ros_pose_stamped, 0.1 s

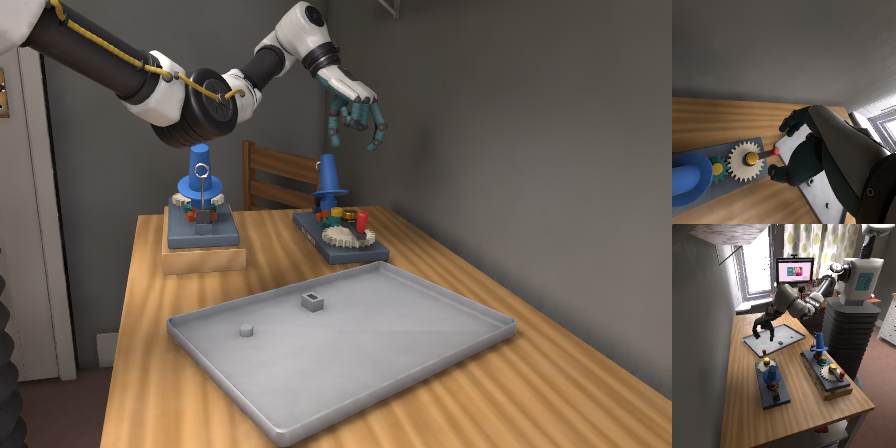R 478 -597 217, -1 0 -100, -38 -93 0, 55, tips 15 12 124, 24 82 125, 6 82 125, -10 41 66, -21 39 59. Base. Camera -493 -558 354, 96 -1 -29, 0 -100 4
pose: {position: {x: 0.4775, y: -0.5974, z: 0.2167}, orientation: {x: 0.981, y: -0.192, z: -0.003, w: 0.001}}
gripper: {position: 0.0554}
thumb: {thumb_x: 0.0148, thumb_y: 0.0116, thumb_z: 0.1239}
index: {index_x: 0.0240, index_y: 0.0817, index_z: 0.1253}
middle: {middle_x: 0.0060, middle_y: 0.0823, middle_z: 0.1250}
ring: {ring_x: -0.0099, ring_y: 0.0406, ring_z: 0.0659}
little: {little_x: -0.0212, little_y: 0.0391, little_z: 0.0592}
base: {forward: 0.0000, left: 0.0000, turn_left: 0.000}

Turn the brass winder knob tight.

finished: true
